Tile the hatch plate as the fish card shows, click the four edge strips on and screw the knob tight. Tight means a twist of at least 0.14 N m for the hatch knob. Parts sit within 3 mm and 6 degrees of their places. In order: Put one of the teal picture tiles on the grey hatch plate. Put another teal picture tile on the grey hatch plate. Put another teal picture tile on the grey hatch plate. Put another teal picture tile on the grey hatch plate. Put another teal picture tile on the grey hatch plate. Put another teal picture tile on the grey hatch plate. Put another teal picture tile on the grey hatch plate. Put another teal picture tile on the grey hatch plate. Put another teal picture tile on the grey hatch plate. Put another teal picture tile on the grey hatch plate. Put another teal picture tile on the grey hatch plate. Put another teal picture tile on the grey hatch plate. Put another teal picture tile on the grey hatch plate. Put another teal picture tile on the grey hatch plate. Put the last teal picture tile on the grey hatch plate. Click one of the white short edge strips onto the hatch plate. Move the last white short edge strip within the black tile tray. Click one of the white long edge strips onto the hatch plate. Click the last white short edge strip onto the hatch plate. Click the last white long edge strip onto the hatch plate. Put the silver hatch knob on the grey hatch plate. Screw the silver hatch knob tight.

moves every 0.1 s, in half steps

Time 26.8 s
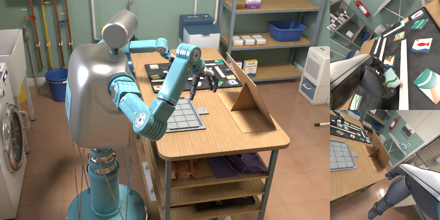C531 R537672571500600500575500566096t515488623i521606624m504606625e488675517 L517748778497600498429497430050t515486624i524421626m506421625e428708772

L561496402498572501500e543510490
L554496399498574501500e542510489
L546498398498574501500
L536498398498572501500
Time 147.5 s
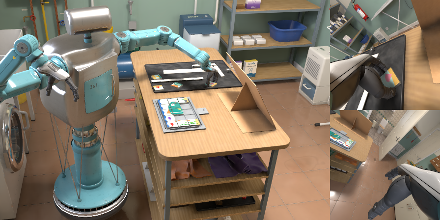C531 R402672562500600500597500478096t515488623i521606624m504606625e330675570 L574757762500600500438500421050t515487624i524422625m507422625e498689779

L498474501
L496466501500496500500
L490462500502492499500
L469460506505480496500
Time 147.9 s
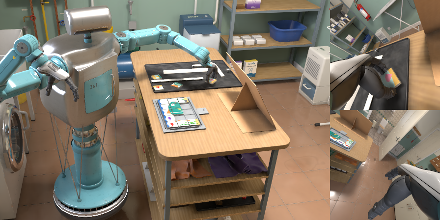C531 R402672562500600500597500478096t515488623i521606624m504606625e330675570 L572750762501600501441502419050t515487624i524422625m507422625e497687781

L451462512506470495500
L445472514508468497500
L450484513506472498500
L462494509504478499500
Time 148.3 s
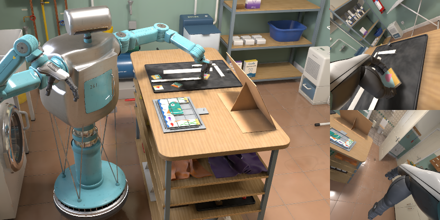C531 R402672562500600500597500478096t515488623i521606624m504606625e330675570 L562745765503600506460507409050t515487624i524422625m507422625e494686784

L475498506503486500500
L488500501
hold
hold
hold
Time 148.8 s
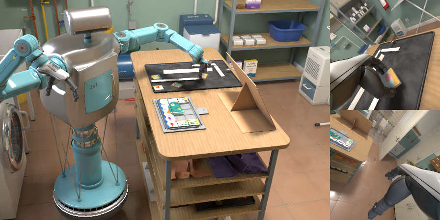C531 R402672562500600500597500478096t515488623i521606624m504606625e330675570 L559745765503600507464508407050t515487624i524422625m507422625e493686785

L500500500500498500500 B502496502
B507489504
B513481507
B518475510
